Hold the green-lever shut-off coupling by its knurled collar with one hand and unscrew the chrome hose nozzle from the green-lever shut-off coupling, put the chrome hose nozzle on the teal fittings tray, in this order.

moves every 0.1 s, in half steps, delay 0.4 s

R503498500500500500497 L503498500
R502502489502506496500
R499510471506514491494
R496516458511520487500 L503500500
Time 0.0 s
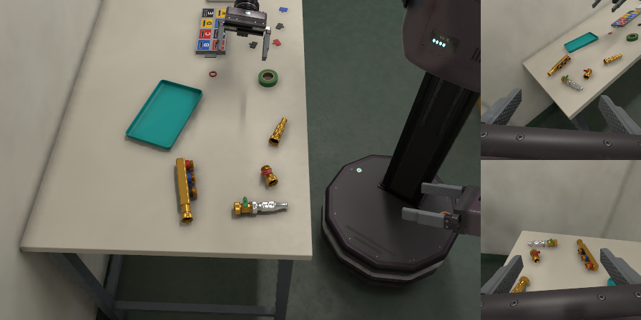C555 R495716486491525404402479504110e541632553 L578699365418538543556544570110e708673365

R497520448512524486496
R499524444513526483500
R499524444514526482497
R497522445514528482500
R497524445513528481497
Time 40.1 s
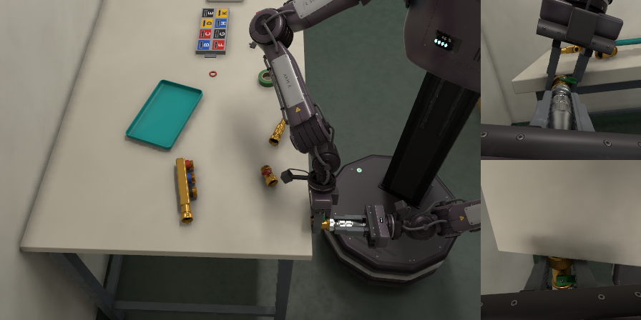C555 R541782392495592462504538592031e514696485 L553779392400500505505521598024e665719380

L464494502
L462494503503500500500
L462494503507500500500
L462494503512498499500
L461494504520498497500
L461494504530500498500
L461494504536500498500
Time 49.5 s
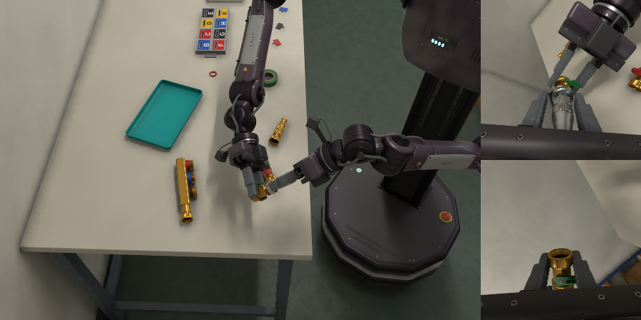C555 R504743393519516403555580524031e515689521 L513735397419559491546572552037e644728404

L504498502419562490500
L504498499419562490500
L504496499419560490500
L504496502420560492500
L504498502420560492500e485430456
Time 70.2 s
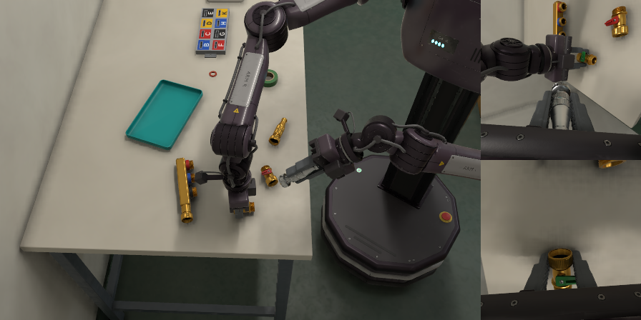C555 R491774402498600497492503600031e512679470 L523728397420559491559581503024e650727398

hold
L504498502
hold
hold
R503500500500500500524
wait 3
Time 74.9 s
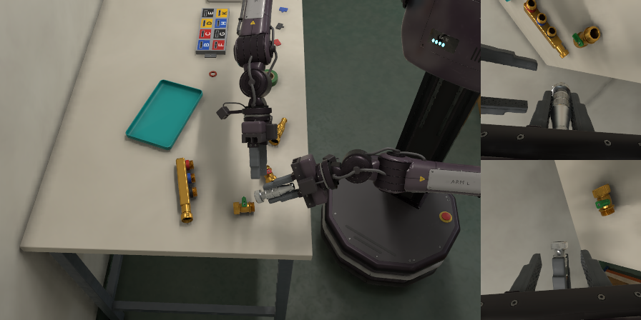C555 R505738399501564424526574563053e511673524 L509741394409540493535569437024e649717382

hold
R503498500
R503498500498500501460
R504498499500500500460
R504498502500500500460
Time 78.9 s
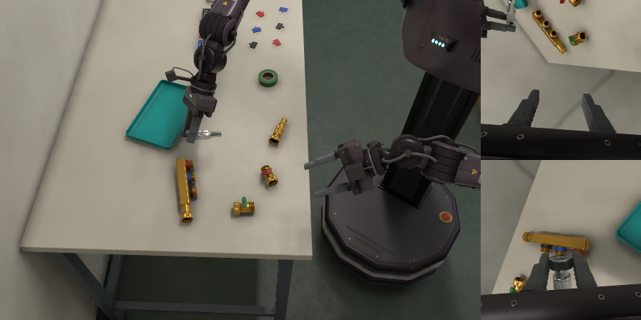C555 R455747445465575443456540580031e519662540 L534730396409540493535569437060e671716376

R444498576514488532500
R449500572512490531500
R459512560511492525500
R476528535506494515500
R492530516
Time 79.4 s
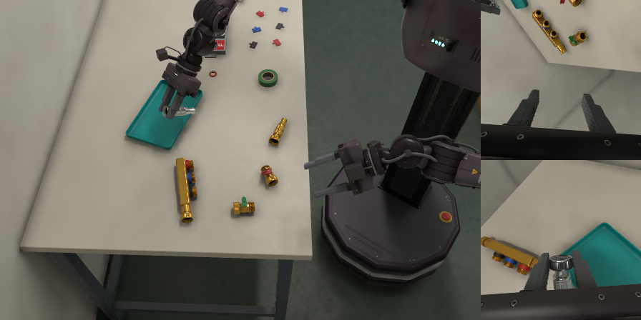C555 R438747466449569448438512577031e523658544 L534730396409540493535569437060e671716376

R499512506501500502500
R504500502
hold
hold
hold
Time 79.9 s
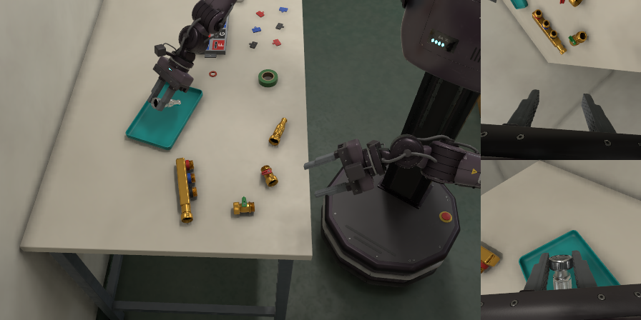C555 R431752475443565449434500575031e522660543 L534730396409540493535569437060e671716376

R504516502
R508532504
R509536506
R508532504
R500528497
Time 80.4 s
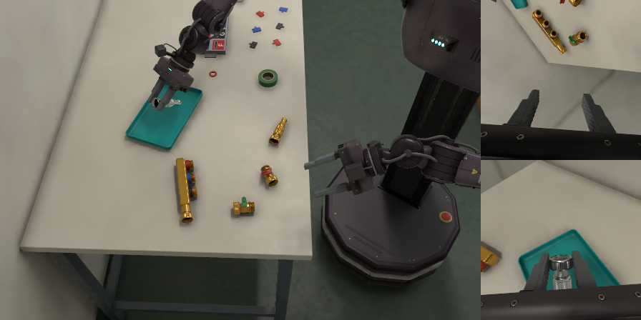C555 R432754476443565450434500575031e521660543 L534730396409540493535569437060e671716376

R490526490
R489530488
R490530490
R495524494
R498518497
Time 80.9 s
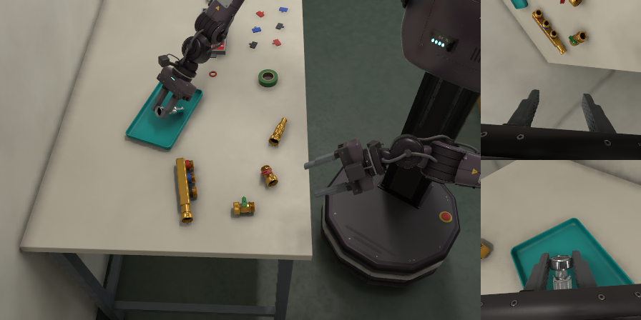C555 R431763475443565449434500575031e518665538 L534730396409540493535569437060e671716376

R500514497
R502510499
R502504499
hold
hold
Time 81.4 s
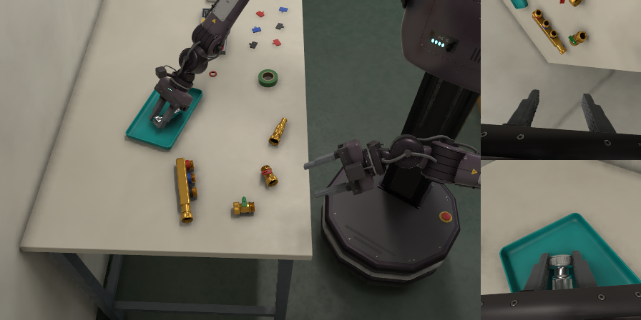C555 R429771473443565450434500575031e516671534 L534730396409540493535569437060e671716376

R503498500498500501519
hold
hold
hold
hold
hold
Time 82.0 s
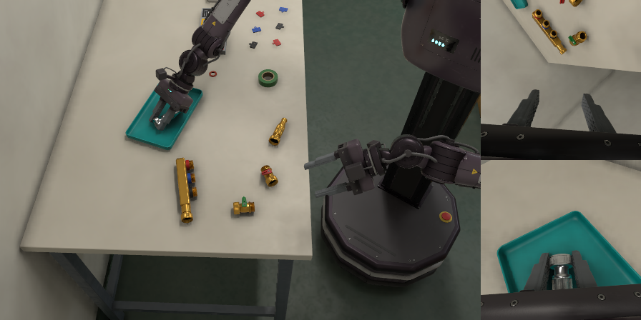C555 R429771473443565449434500575031e516672533 L534730396409540493535569437060e671716376

R504492502
R510476507
R518458514
R529444519
R538436522
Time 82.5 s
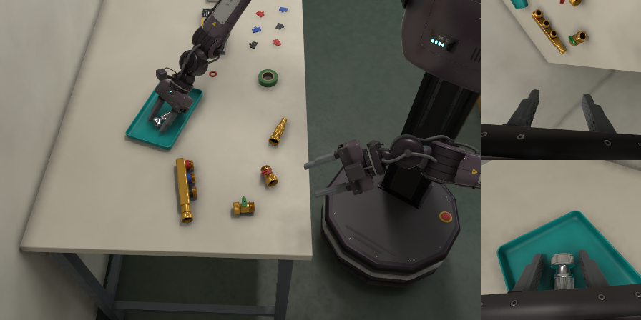C555 R429771473443565449434500575050e516671534 L534730396409540493535569437060e671716376

R547432517
R554434510
R552444507
R545454504
R527474503
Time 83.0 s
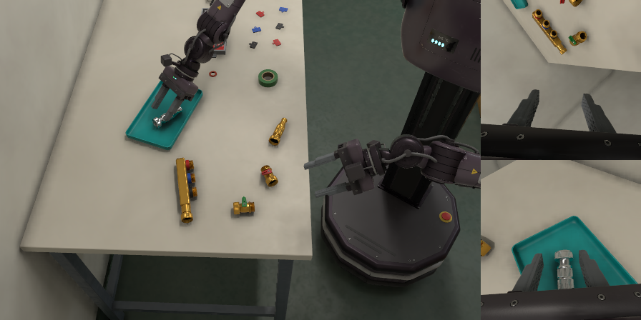C555 R436758478443564449434500575050e523658544 L534730396409540493535569437060e671716376

hold
hold
hold
hold
hold
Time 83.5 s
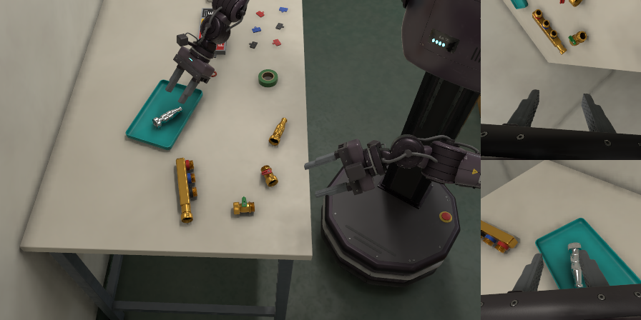C555 R446747479443564449434500575050e529650550 L534730396409540493535569437060e671716376

hold
hold
hold
hold
hold
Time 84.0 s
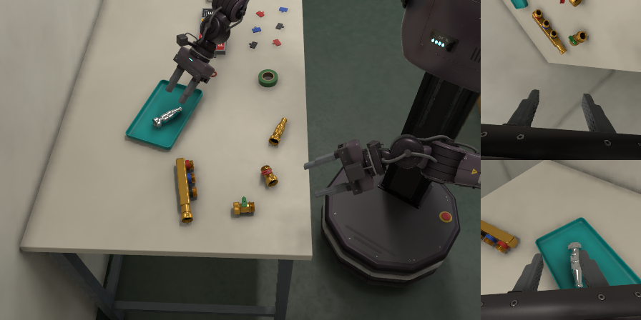C555 R446747479443564449434500575050e529650550 L534730396409540493535569437060e671716376

hold
hold
hold
hold
hold
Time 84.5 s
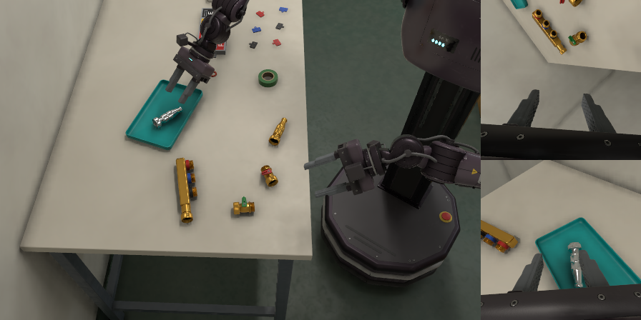C555 R446747479443565449434500575050e529650550 L534730396409540493535569437060e671716376

hold
hold
hold
hold
hold
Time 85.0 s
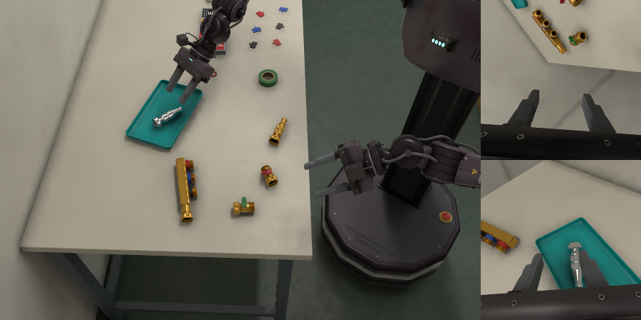C555 R446747479443565449434500575050e529650550 L534730396409540493535569437060e671716376

done
